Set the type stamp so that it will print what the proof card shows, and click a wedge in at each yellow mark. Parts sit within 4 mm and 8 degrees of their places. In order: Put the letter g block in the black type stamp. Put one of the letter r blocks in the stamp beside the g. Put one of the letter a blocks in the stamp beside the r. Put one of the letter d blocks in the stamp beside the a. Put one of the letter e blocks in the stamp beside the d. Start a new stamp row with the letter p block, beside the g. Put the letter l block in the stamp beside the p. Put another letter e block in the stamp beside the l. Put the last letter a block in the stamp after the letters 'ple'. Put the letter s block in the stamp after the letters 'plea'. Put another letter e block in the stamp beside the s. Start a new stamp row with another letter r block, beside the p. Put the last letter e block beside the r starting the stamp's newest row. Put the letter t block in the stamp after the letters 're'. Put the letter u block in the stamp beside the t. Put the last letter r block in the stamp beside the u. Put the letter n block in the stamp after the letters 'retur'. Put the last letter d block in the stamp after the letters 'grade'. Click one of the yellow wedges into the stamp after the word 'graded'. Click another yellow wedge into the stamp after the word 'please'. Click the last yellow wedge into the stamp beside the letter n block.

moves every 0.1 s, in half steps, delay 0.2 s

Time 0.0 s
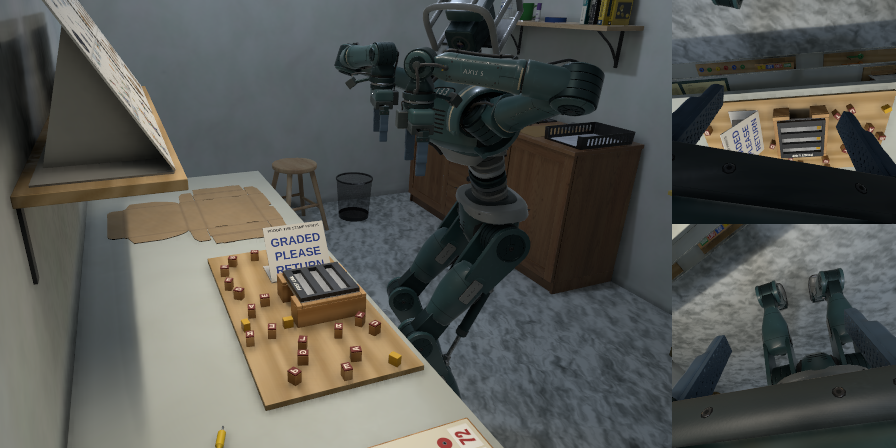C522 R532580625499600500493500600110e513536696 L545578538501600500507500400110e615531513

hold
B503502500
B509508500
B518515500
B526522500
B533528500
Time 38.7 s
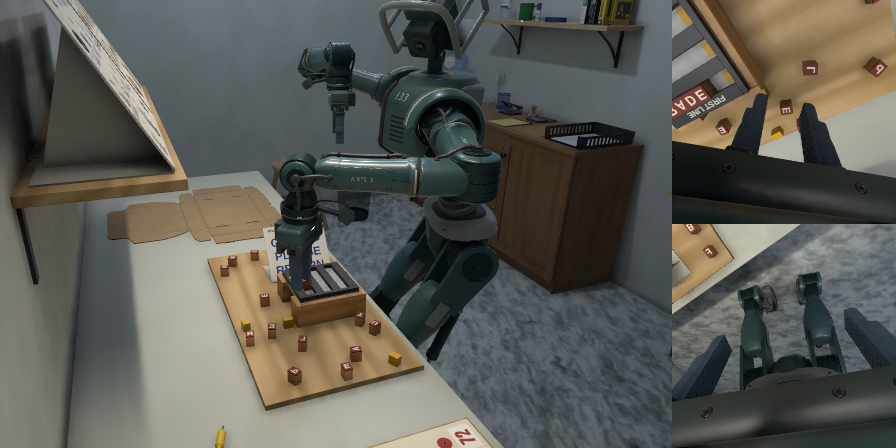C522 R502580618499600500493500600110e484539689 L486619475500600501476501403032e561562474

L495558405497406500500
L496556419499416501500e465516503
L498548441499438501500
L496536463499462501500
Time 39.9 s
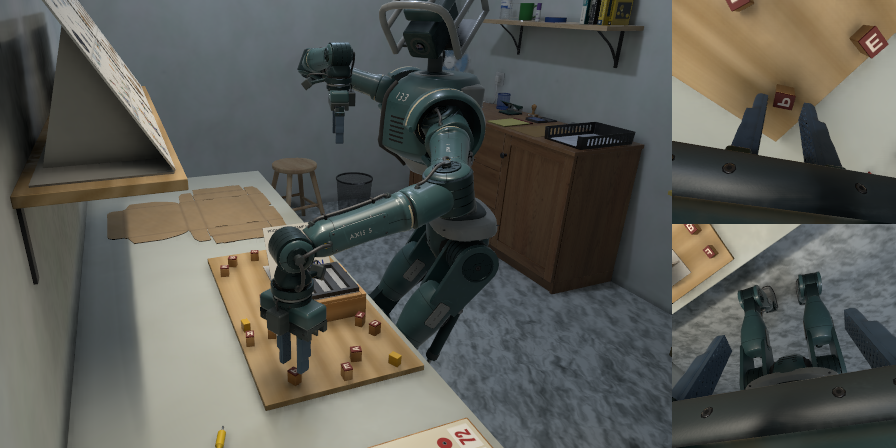C522 R502580618499600500493500600110e484540689 L484639444500600500576500434032e551569476

L500512500500500500480
L500502500
hold
hold
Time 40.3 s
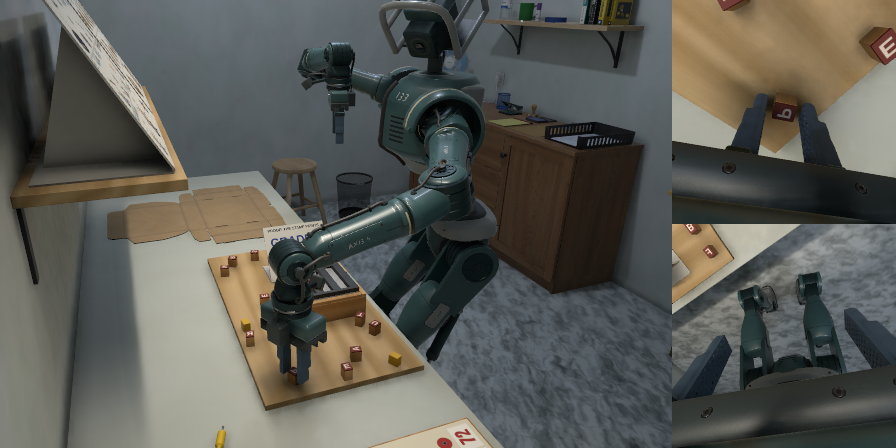C522 R502580618499600500493500600110e484540689 L484644444501600500576499435028e549570476

hold
L500500500
L500498503
L502490513500510500490
L504478528500524500500
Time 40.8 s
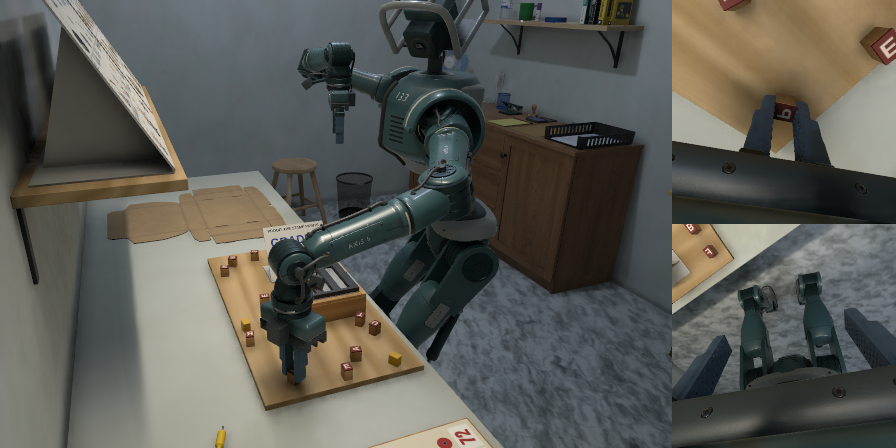C522 R502580618499600500493500600110e484540689 L484644444501600500576499435019e549570476

L503468555500544500500
L506462579500562500500
L509458599500576500500
L510454607501584499500
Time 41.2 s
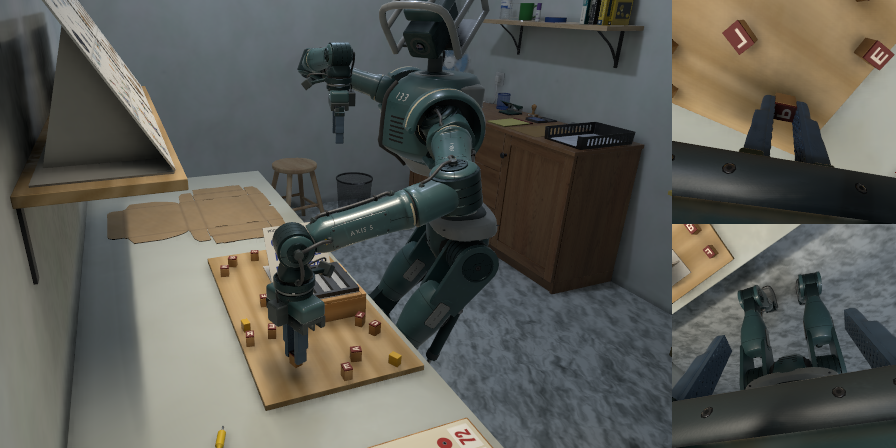C522 R502580618499600500493500600110e484540689 L485639454500600499557499418019e554568475

L507454610501586499500
L507458610501586499500
L508460611501586499500
L510464613501588499500
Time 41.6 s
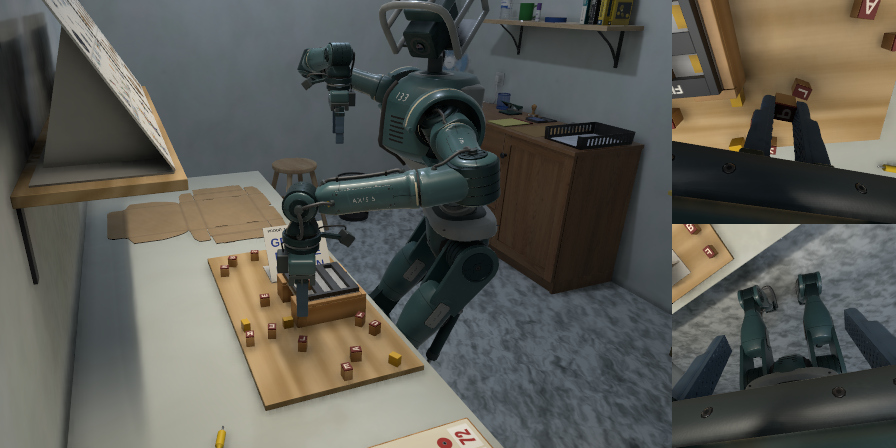C522 R502580618499600500493500600110e484540689 L487629477500600499498499400019e561563474

L510472610501588499500
L508482609501586499500
L507492602501580499500
L505500592501572499500
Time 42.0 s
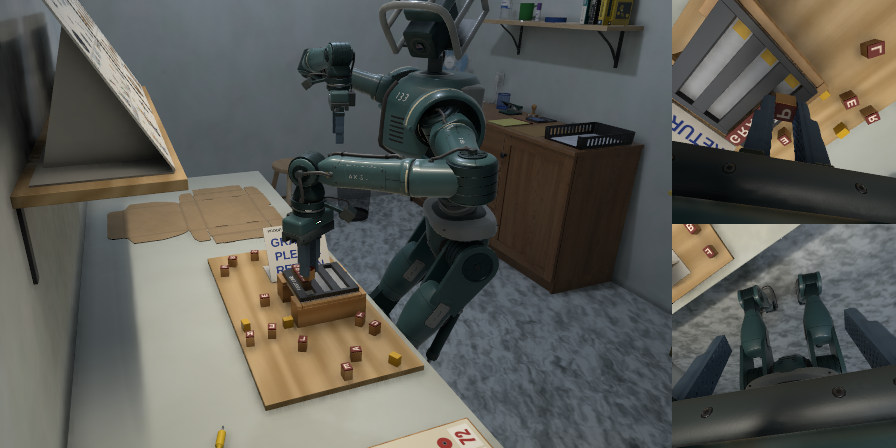C522 R502580618499600500493500600110e484540689 L489622501500600499436500423019e560563474

L504510566503552500500
L503520541501530501500
L502528518500514500500
L500530506
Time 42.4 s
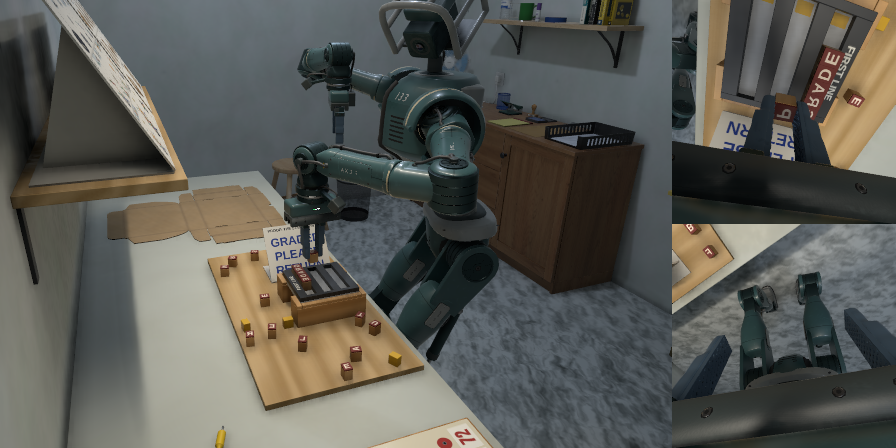C522 R502580618499600500493500600110e484540689 L490623519500600500408500460019e552567475

L499518499
L501506499
hold
hold
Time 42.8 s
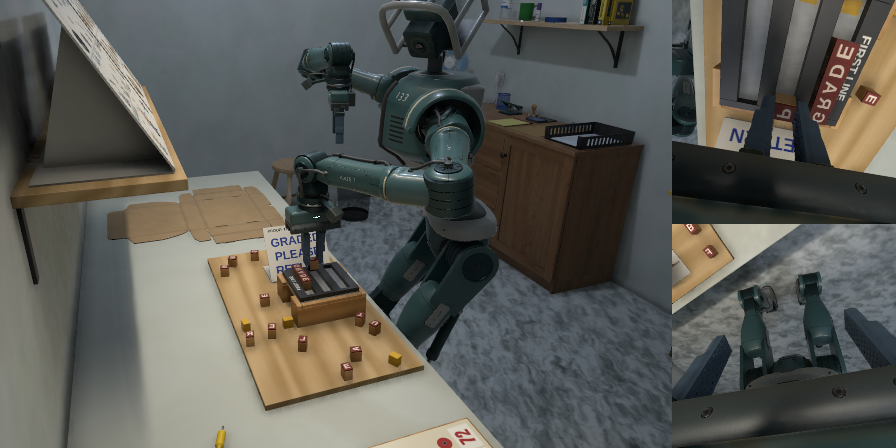C522 R502580618499600500493500600110e484540689 L490628520501600500407501464019e551569476

L497502503
L496504504e494498500
L497508503e494496500
L499510501
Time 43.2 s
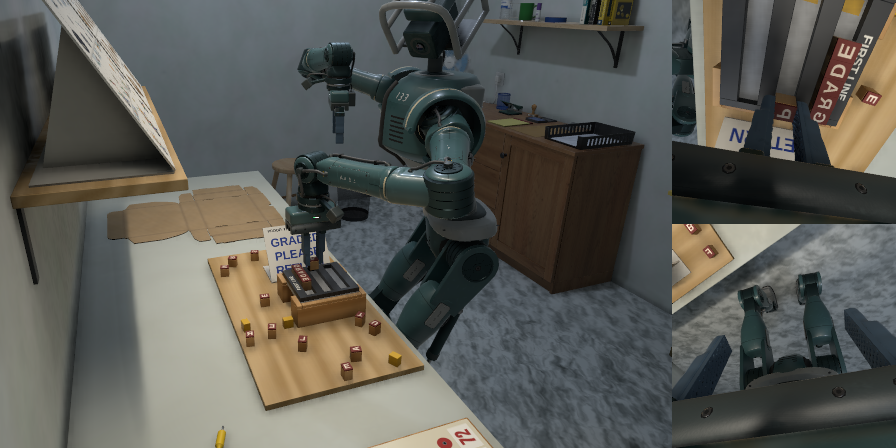C522 R502580618499600500493500600110e484540689 L490628520501600500407501464019e551569476

L500510503
L499510504
L499510504
L497508503
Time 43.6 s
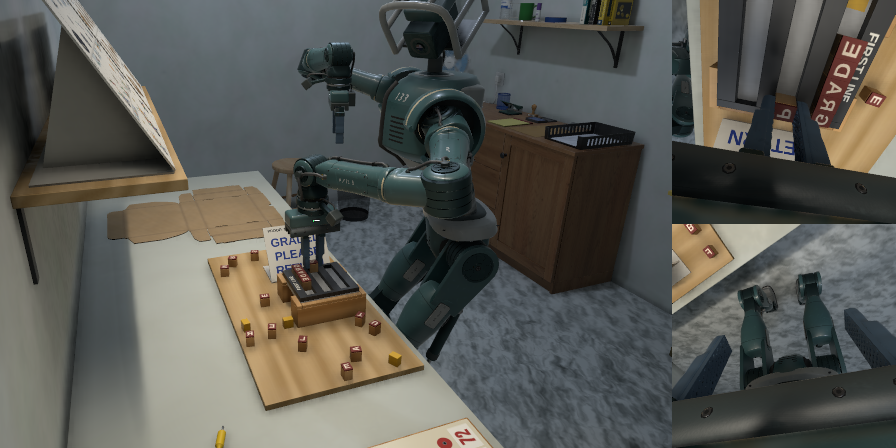C522 R502580618499600500493500600110e484540689 L490630521501600500407501464019e550569476

L499504501
hold
hold
L499502501500500500510
L499502501500500500508
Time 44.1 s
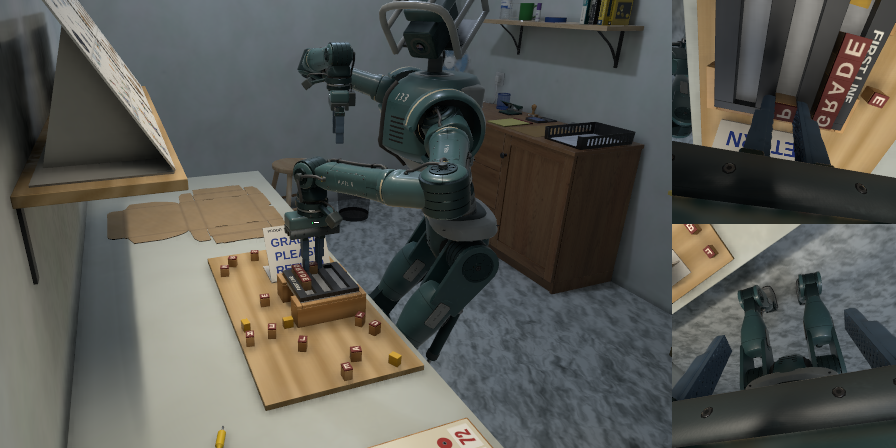C522 R502580618499600500493500600110e484540689 L490631521501600500407501464019e549569476

hold
hold
L501490499
L501476499
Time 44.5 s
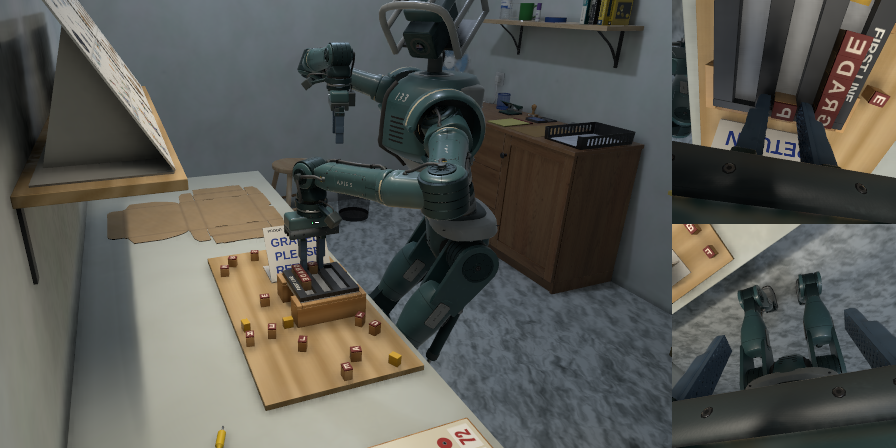C522 R502580618499600500493500600110e484540689 L489631522501600500407501464027e549570476

L500466500
L500466497500498500500
L498472482500488500505
L497480459500474500500
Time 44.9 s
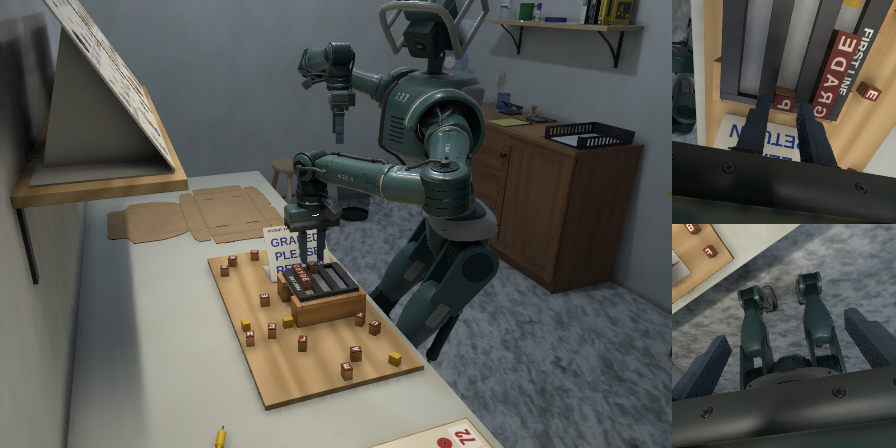C522 R502580618499600500493500600110e484540689 L490626521501600500407500464027e549569476

L496490436500460500500
L494502415500448500500
L494510404500442500500
L493518398500438500500
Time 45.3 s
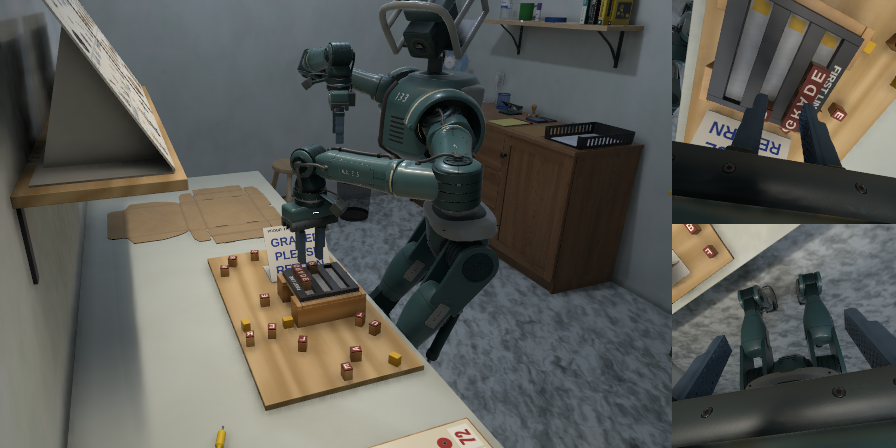C522 R502580618499600500493500600110e484540689 L489623511501600500418500443032e554566475

L493526398500438500500
L493532398500438500500
L492538403499440501500
L494542410499444501500
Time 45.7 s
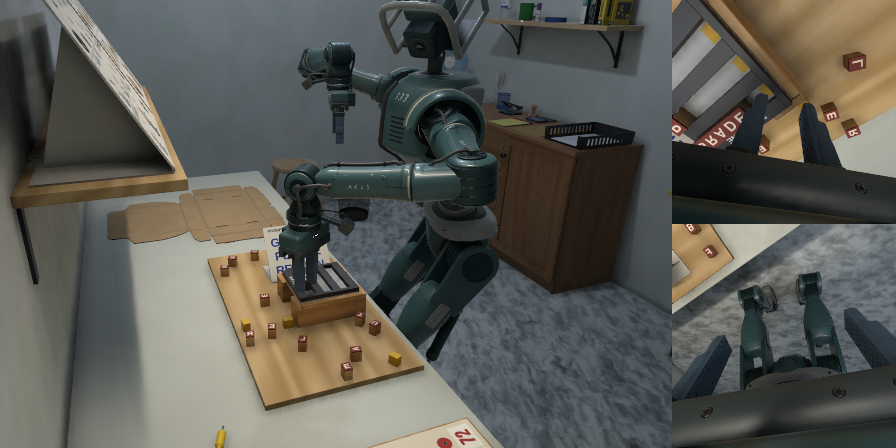C522 R502580618499600500493500600110e484540689 L487627488501600501453501412032e560563474

L496542428500456500500
L497538453500472500500
L498528476497486500500
L498512490497494500500
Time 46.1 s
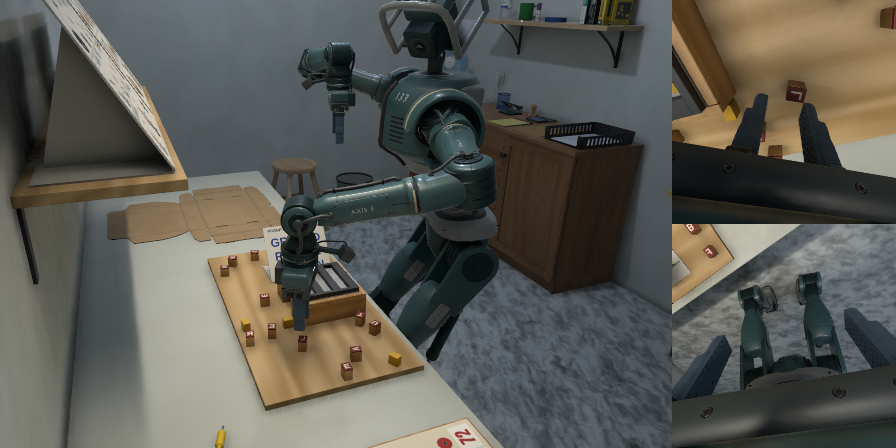C522 R502580618499600500493500600110e484540689 L486636470501600501490501401032e559564474

hold
hold
hold
L500520503501504501500
L500538503501506501500
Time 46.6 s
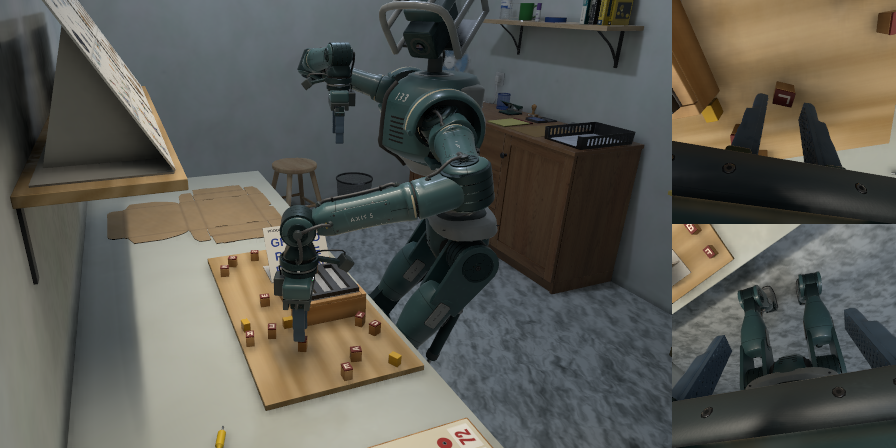C522 R502580618499600500493500600110e484540689 L486639468501600500494500400032e558565475

L500530500
L500510500500500500480
L500502500
hold
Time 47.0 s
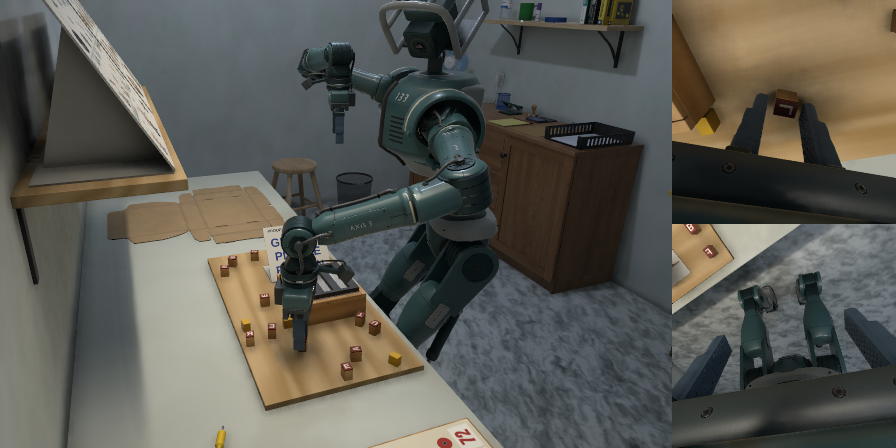C522 R502580618499600500493500600110e484540689 L486644469500600501491501400032e557567475

hold
L501498501500498500500
L502484510500488500500
L502464521500474500490
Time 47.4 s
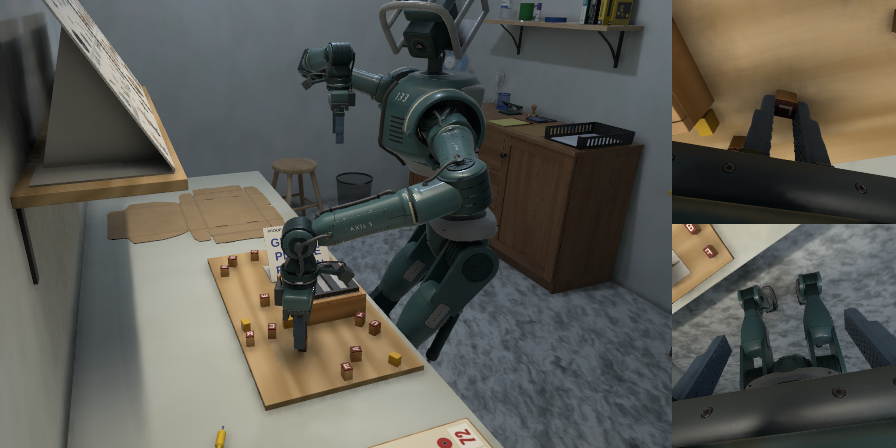C522 R502580618499600500493500600110e484540689 L486644469500600501492501400019e557567475

L506444541500450500500
L508432559500426500500
L510430572500410500500
L510436580501402499500
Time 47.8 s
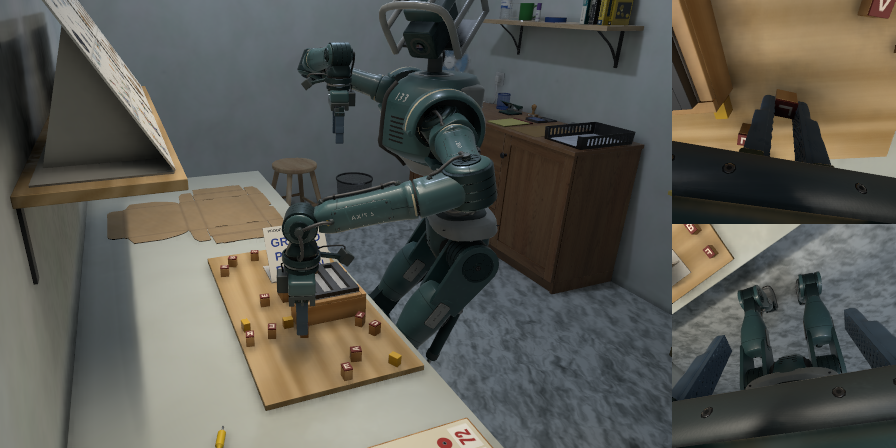C522 R502580618499600500493500600110e484540689 L487637474500600501514501401019e560564474

L511448582501398499500
L510462583501396499500
L509480582503398500500
L510494580501398501500
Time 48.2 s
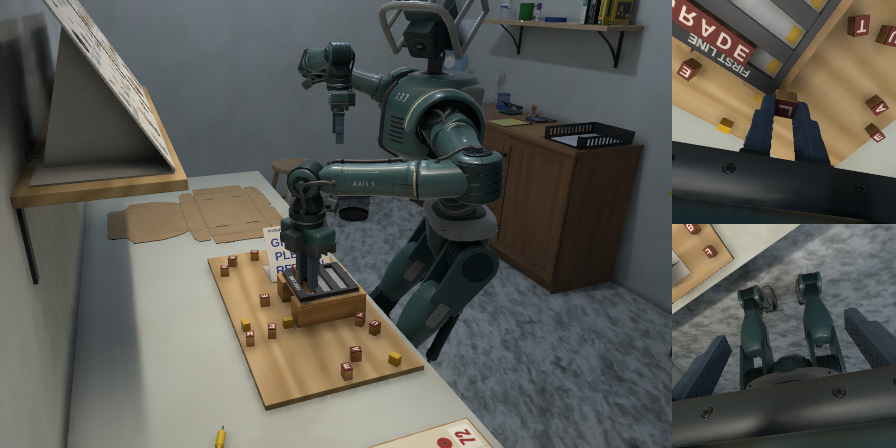C522 R502580618499600500493500600110e484540689 L489623491500600500576500435019e562562474

L510506575500404500500
L509514566501416499500e476508499
L507520548501438499500
L502524530501460501500
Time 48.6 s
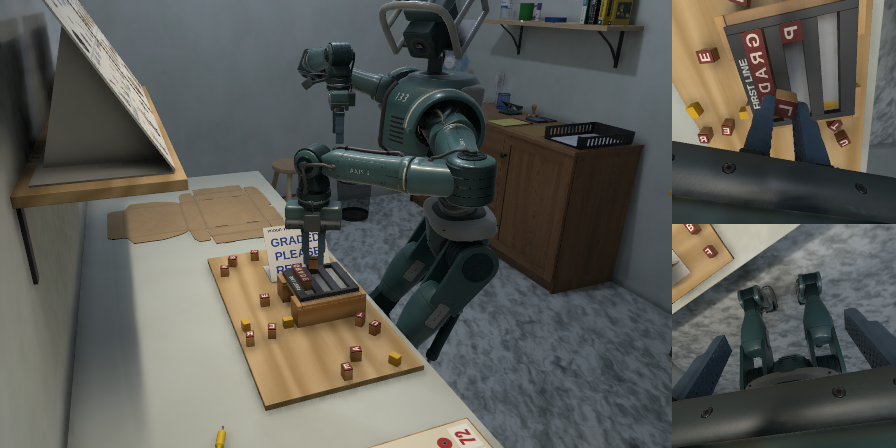C522 R502580618499600500493500600110e484540689 L491621508500600500600500504019e558564475

L502526515501480501500
L502522504
L500514500
hold
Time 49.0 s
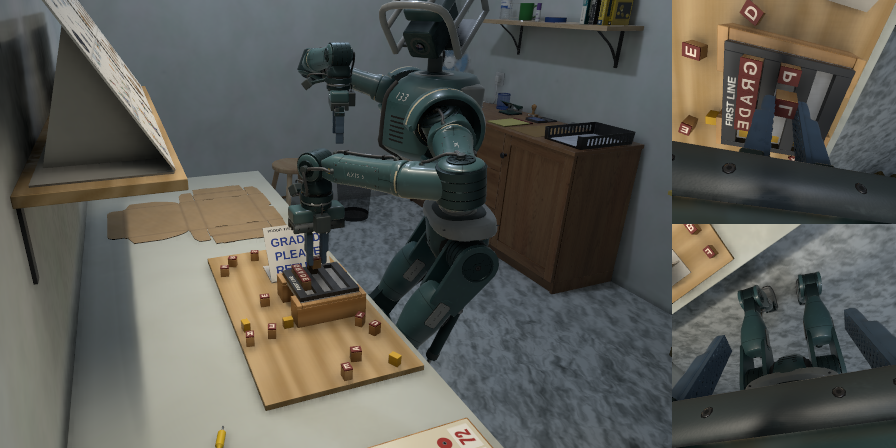C522 R502580618499600500493500600110e484540689 L492626515500600501593500536019e555565475

hold
hold
L499502501499500499500
L496504504
L497508503
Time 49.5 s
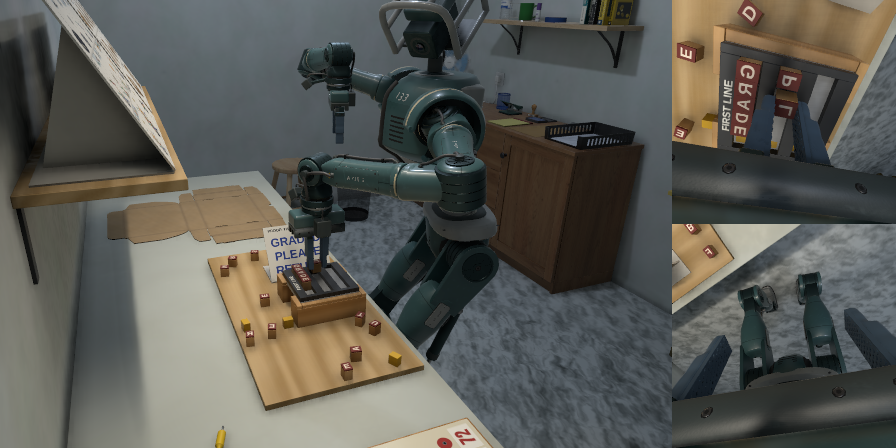C522 R502580618499600500493500600110e484540689 L492628516500600501593500536019e555566475

L499510501
L499512501
L499512501
L499510504
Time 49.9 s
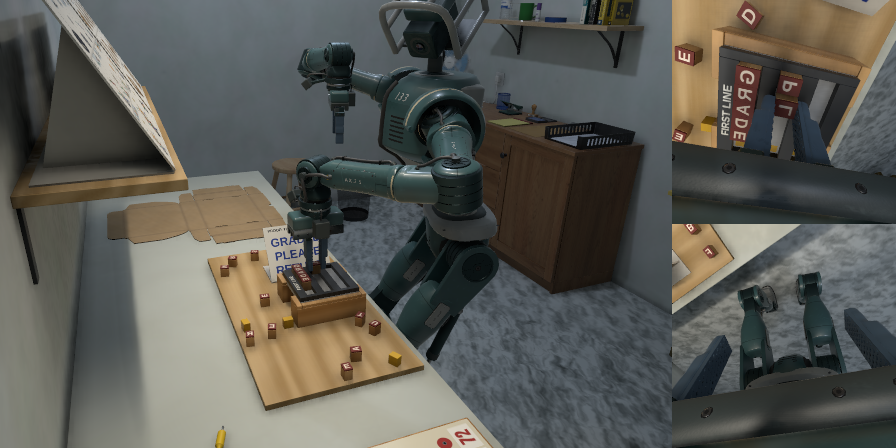C522 R502580618499600500493500600110e484540689 L492629516501600500593499536019e554567475

L499508504
hold
hold
L499502501500500500510
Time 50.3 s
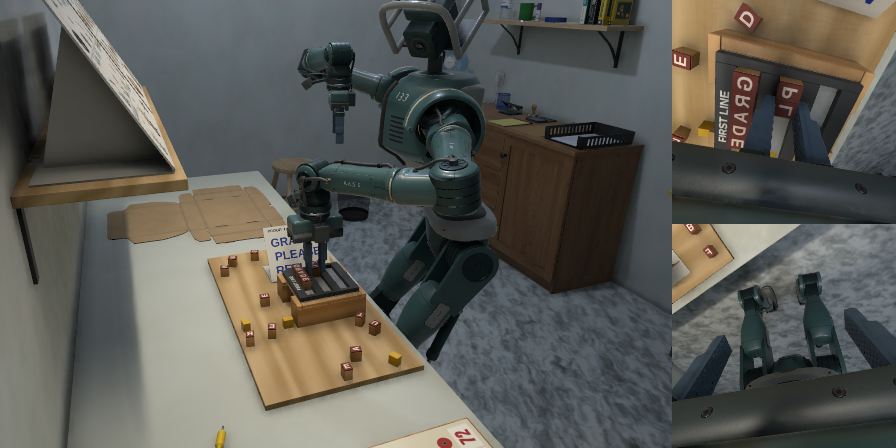C522 R502580618499600500493500600110e484540689 L492631517501600500593499536019e553567475

L499502501500500500508
hold
hold
L501496499
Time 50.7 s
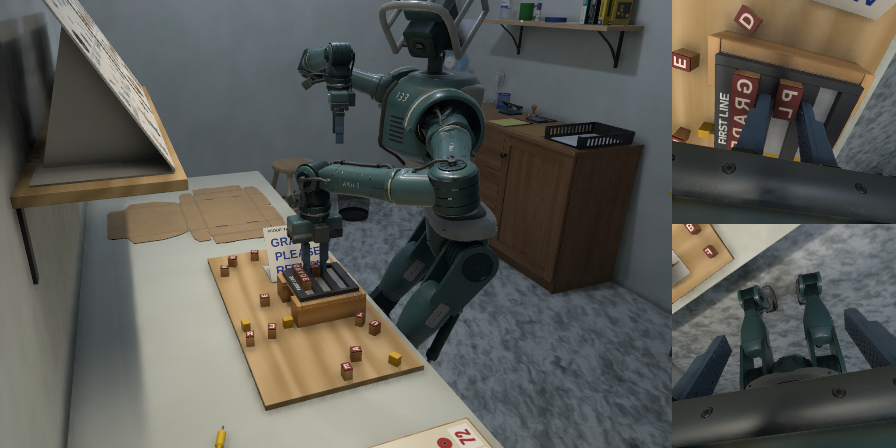C522 R502580618499600500493500600110e484540689 L491631517501600500593499536027e553568475

L501484499
L500470500
L497462500
L491462497500502500505
L474470492
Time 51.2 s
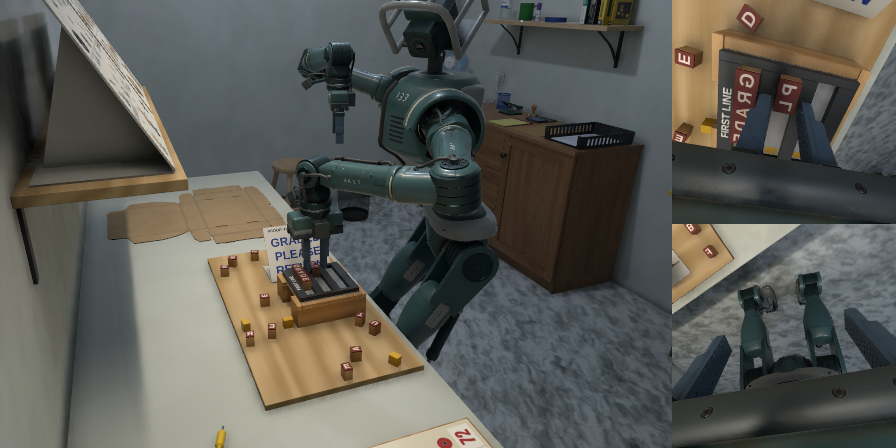C522 R502580618499600500493500600110e484540689 L491628517501600500593499536027e553567475

L454480488500504500500
L433494481501506499500
L417506478500508500500
L416522476500508500500
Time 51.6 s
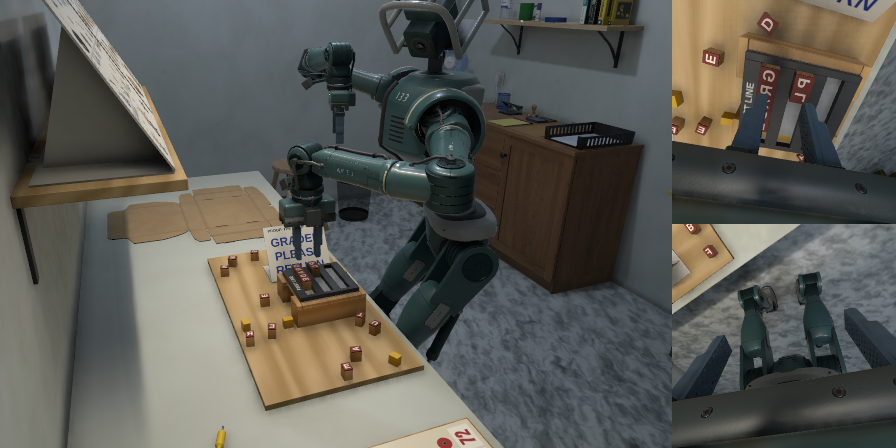C522 R502580618499600500493500600110e484540689 L486621515501600500594500535032e550567476

L424538479500508500500
L444554484499506501500
L468562490500504503500
L486558495e492512506
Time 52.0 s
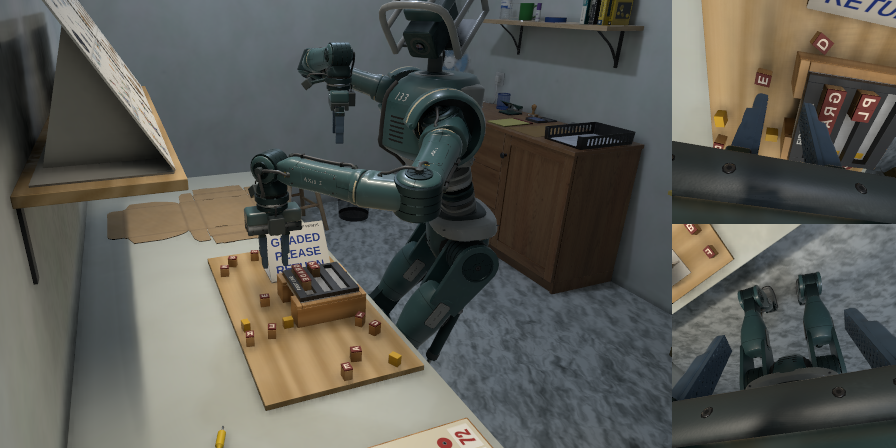C522 R502580618499600500493500600110e484540689 L468626510502600500596498529032e536573480

L496544499499500501500
L500524500
hold
hold
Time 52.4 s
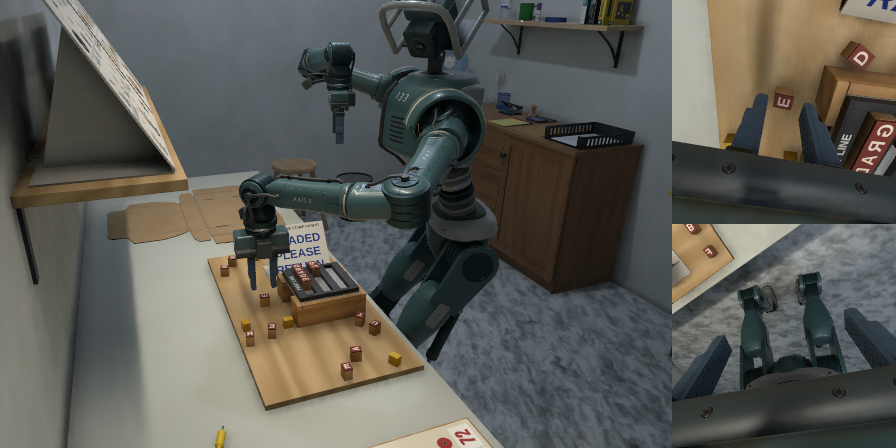C522 R502580618499600500493500600110e484540689 L464638509501600500596499527032e533577482

hold
L500520500
L500538500500502500500
L500530500
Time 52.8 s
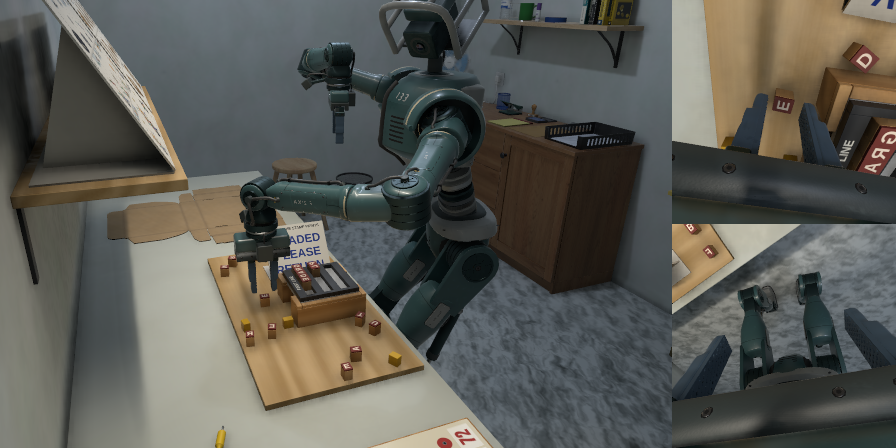C522 R502580618499600500493500600110e484540689 L464639509500600500596500528032e534577482

L500512500500500500480
hold
hold
hold
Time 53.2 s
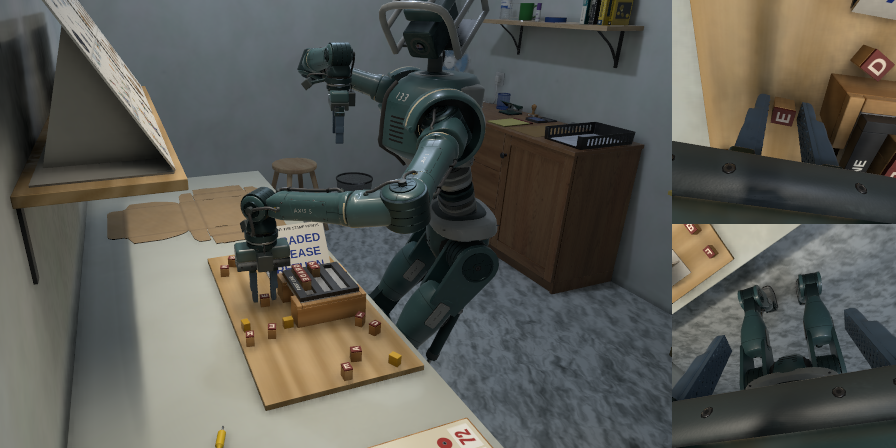C522 R502580618499600500493500600110e484540689 L464644509501600500596499527024e533579483

L500496500500502500500
L504482501500514500500
L510462501500530500490
L518432501500556500500
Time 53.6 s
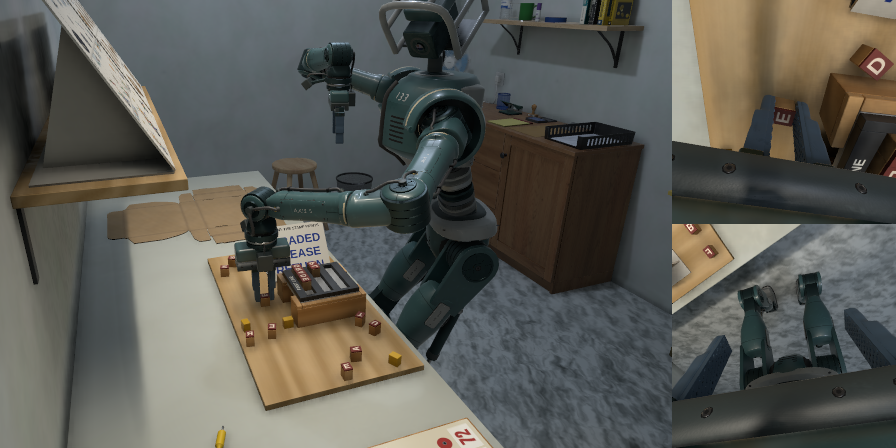C522 R502580618499600500493500600110e484540689 L464644509501600500597499525019e533579483

L528408502500580500500
L533406503500596500500
L535416503501606499500
L537434504500608497500
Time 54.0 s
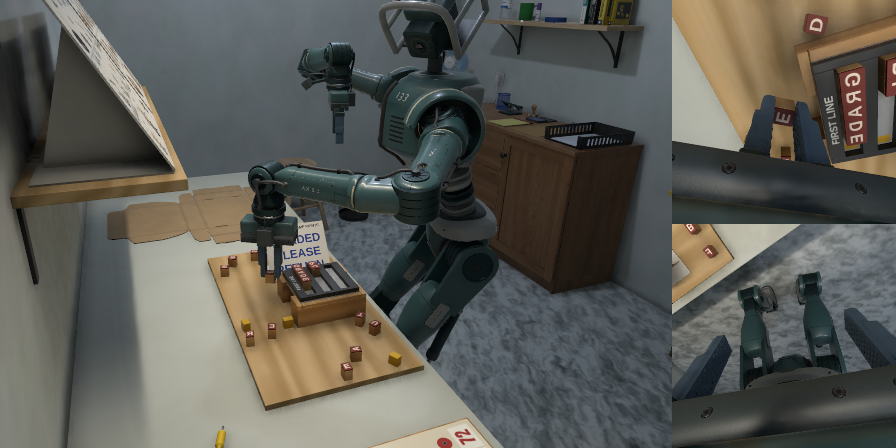C522 R502580618499600500493500600110e484540689 L469627509500600500597500476019e537573480

L538448503499610499500
L537464501500610500500e528478490
L537476504501612499500e531482490
L537488504501612499500e528488493
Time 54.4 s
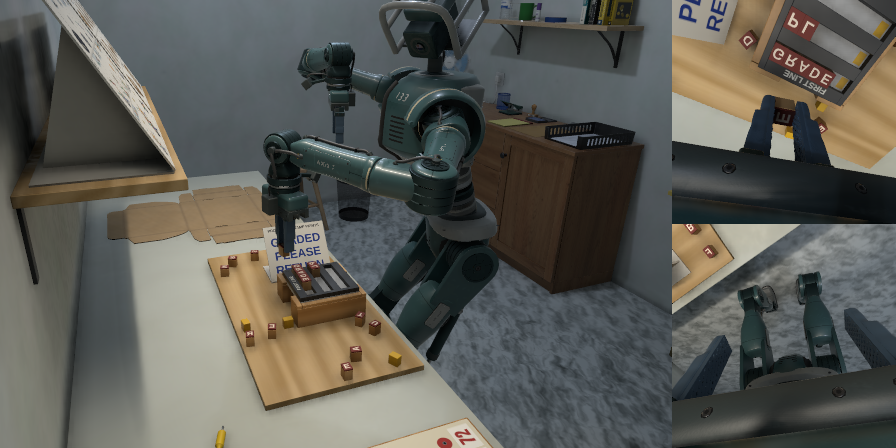C522 R502580618499600500493500600110e484540689 L477614510500600500549500413019e543568477

L535500503500612500500e531488493
L537510501500612500500
L537518501499608499500
L534530504499602499500
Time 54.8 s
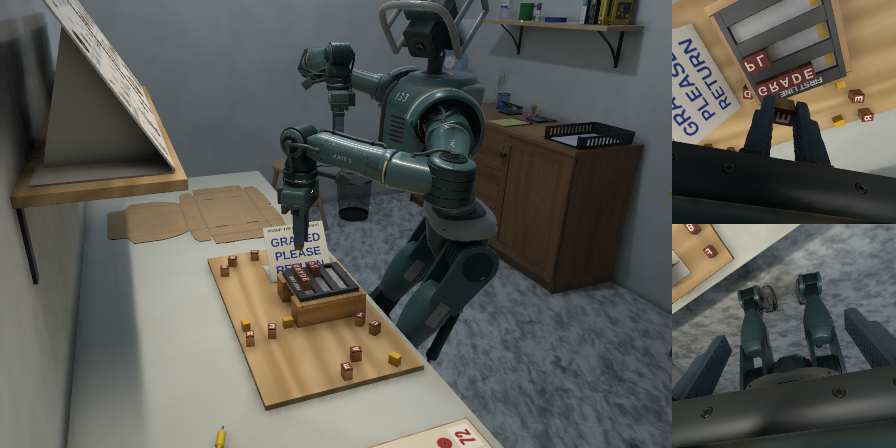C522 R502580618499600500493500600110e484539689 L485612511500600500466500406019e550564476

L530538503500590500500
L523544502500566500500
L513546501500542500500
L506542500500520500500
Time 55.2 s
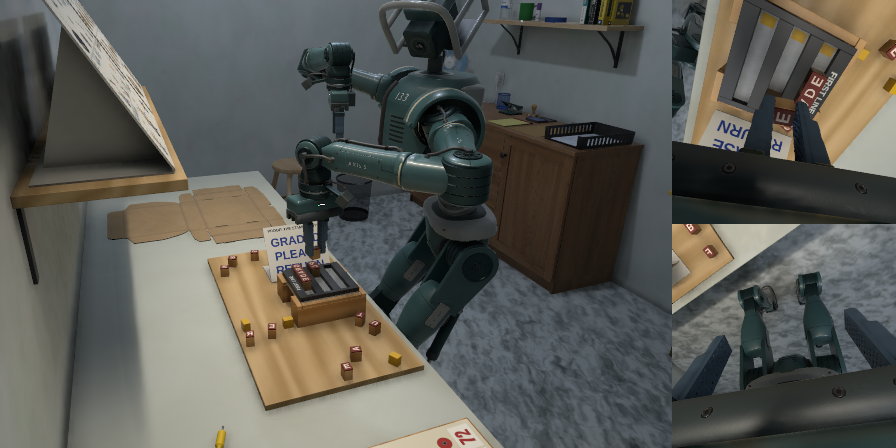C522 R502580618499600500493500600110e484539689 L492619511501600500412501452019e557563475

L501534499
L500520500
hold
hold
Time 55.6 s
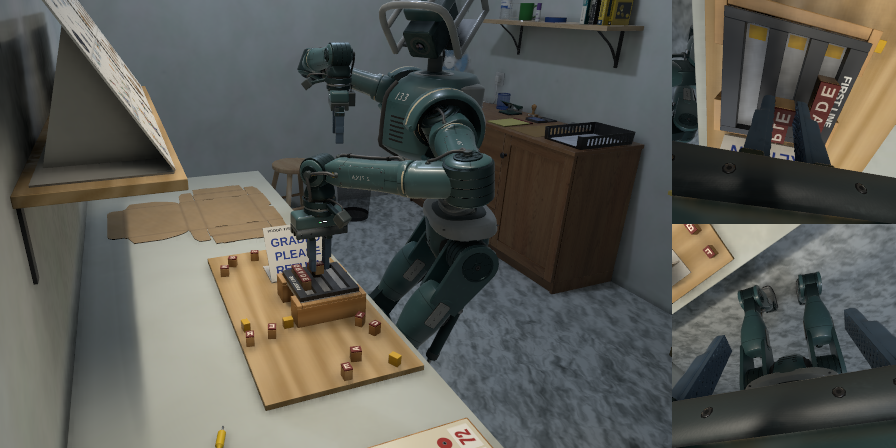C522 R502580618499600500493500600110e484539689 L494627511501600500407501464019e559564474

hold
L499502504
L497506506
L499510504
L499510501
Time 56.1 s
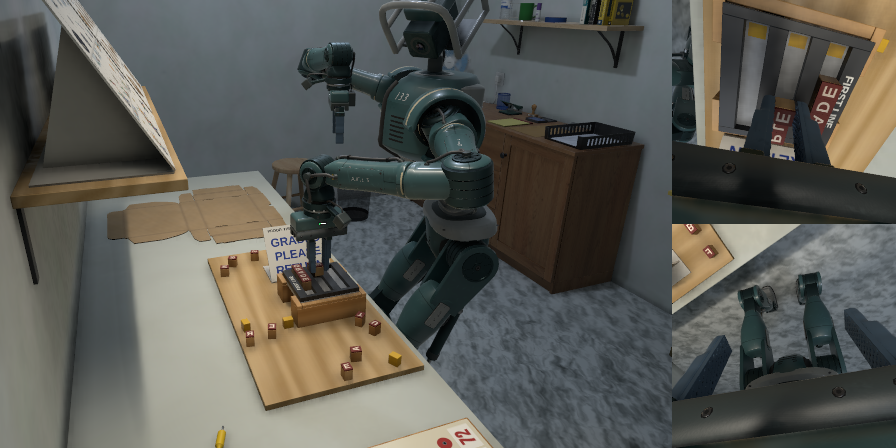C522 R502580618499600500493500600110e484539689 L493628512500600500407500464019e558564475

L499510501
L500510503
L500510503
L497508503
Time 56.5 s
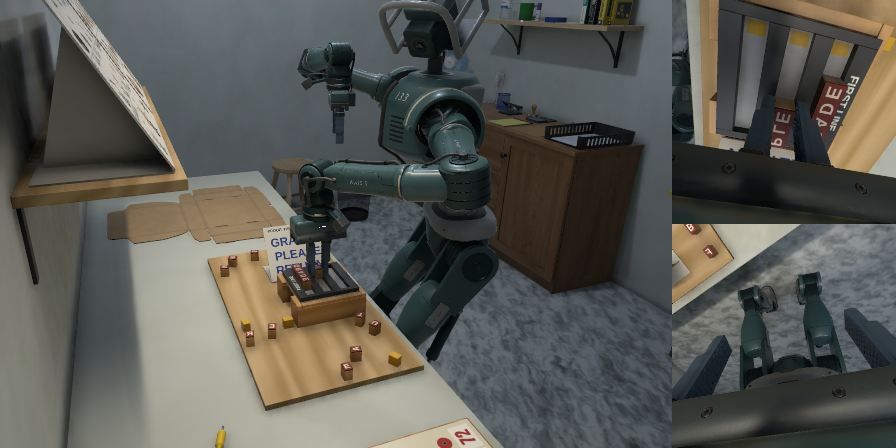C522 R502580618499600500493500600110e484539689 L493630513501600500407501464019e557565475

L499504501501500499500
hold
hold
L500502500500500500510
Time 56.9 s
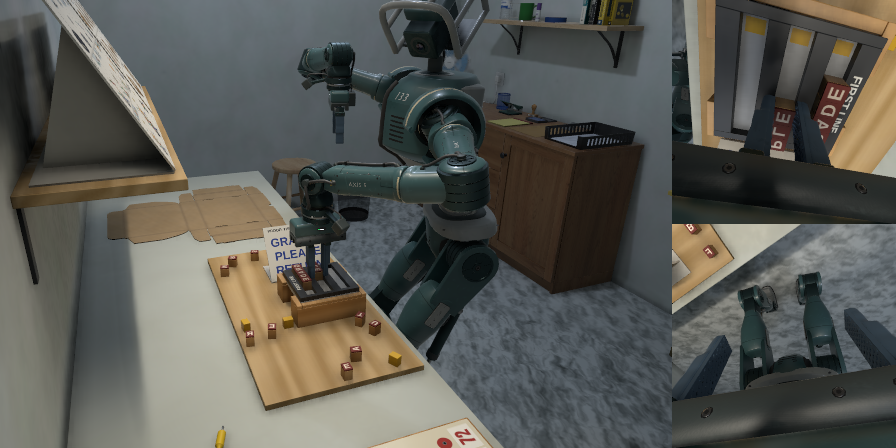C522 R502580618499600500493500600110e484539689 L493631513501600501407501464019e557565475

L500502500500500500508
hold
hold
L500488500
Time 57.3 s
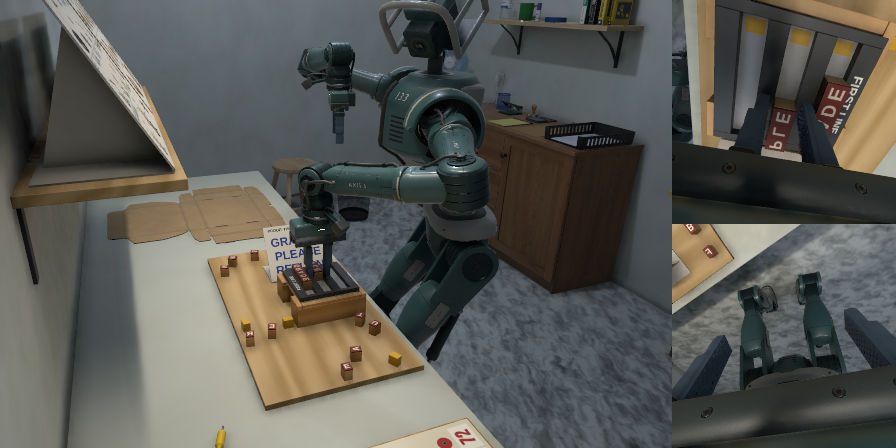C522 R502580618499600500493500600110e484539689 L493632513501600501407501464027e557565475

L500468500
L503456494
L508458480500502500500
L515472454500506500505
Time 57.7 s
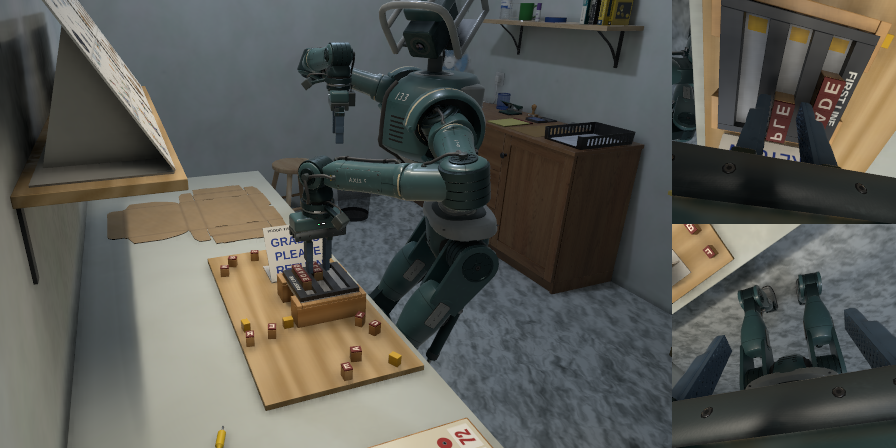C522 R502580618499600500493500600110e484539689 L493627513501600501407501464027e557565475

L524490427500508500500
L533508405500510500500
L540524392500512500500
L541534388500514500500e554478507
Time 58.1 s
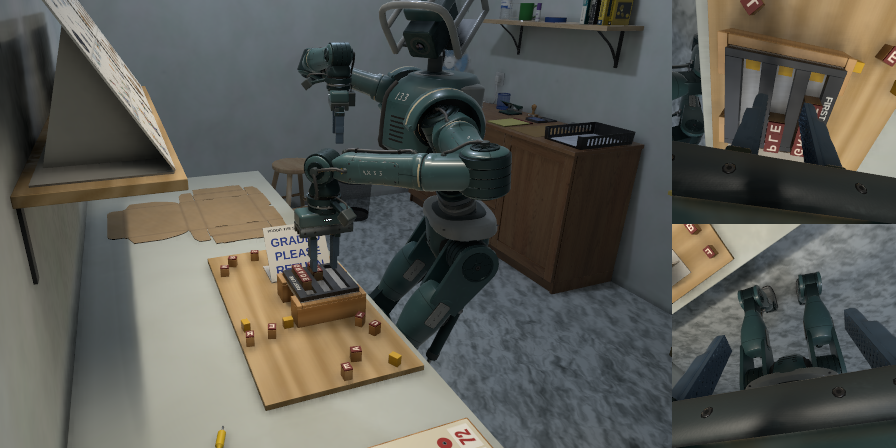C522 R502580618499600500493500600110e484539689 L497622501501600501405501468032e565560474

L541538385500514500500e543486507
L538542388500512500500e527486506
L537544398500512500500
L530540418499510501500
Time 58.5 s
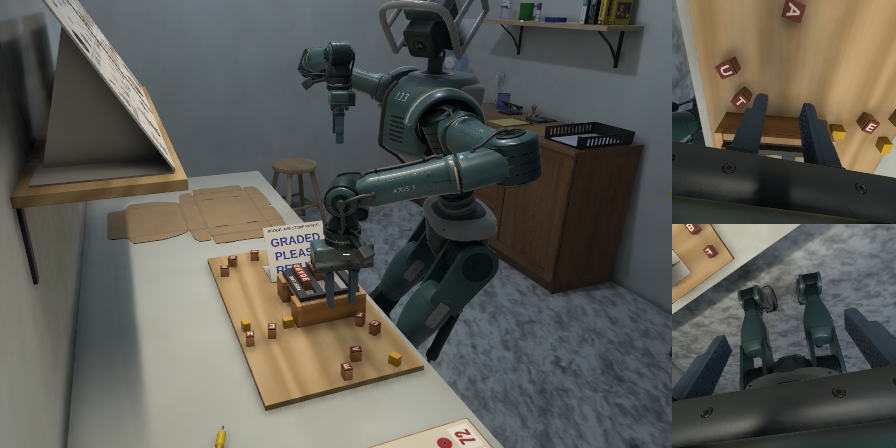C522 R502580618499600500493500600110e484539689 L506630476501600501403501477032e577554476

L519532444497506500500
L510522471
L504510490500502500500
hold
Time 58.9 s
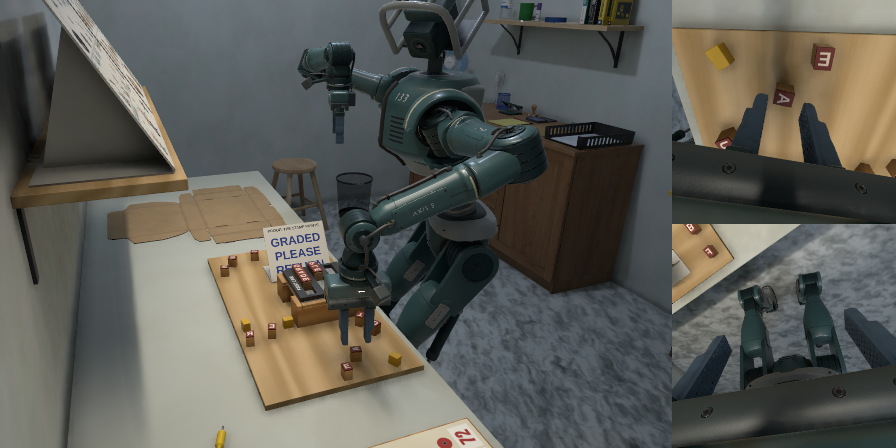C522 R502580618499600500493500600110e484540689 L512638460501600501401501483032e579553476

hold
L499500501
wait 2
L499500501
hold
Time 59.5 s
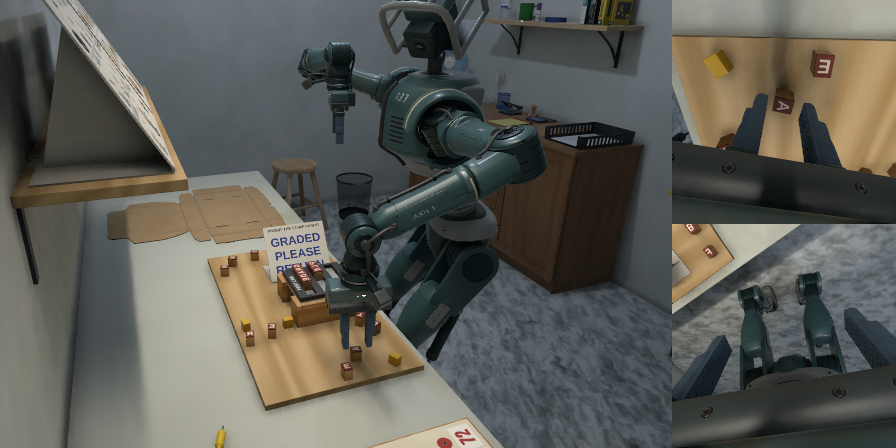C522 R502580618499600500493500600110e484540689 L512639460501600501401501484032e578553476

hold
hold
L500520500
L500536500
L500530500
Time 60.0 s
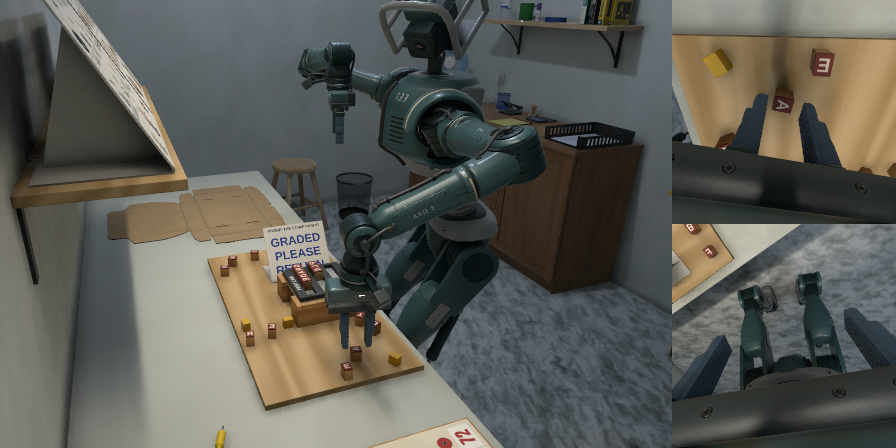C522 R502580618499600500493500600110e484540689 L512639460501600501401501484032e578553476

L500512500499500501480
hold
hold
hold
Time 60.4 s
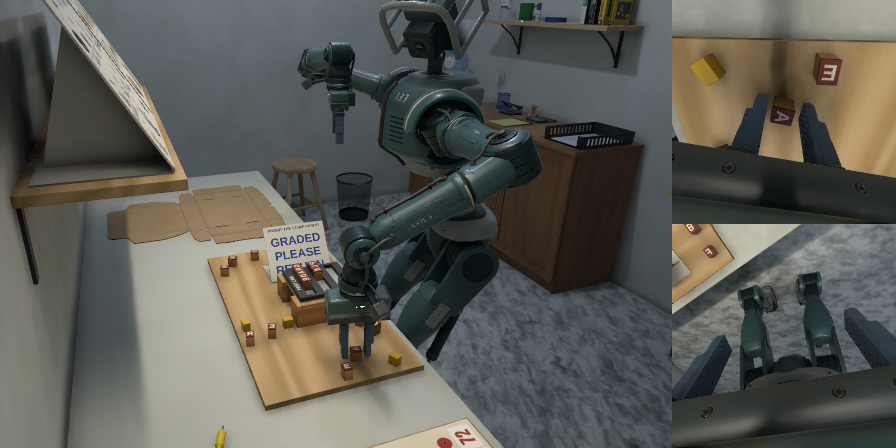C522 R502580618499600500493500600110e484540689 L512644460500600501401500484028e576554476

L499498501
L496486510
L491470524500496500490
L483458547500494500500
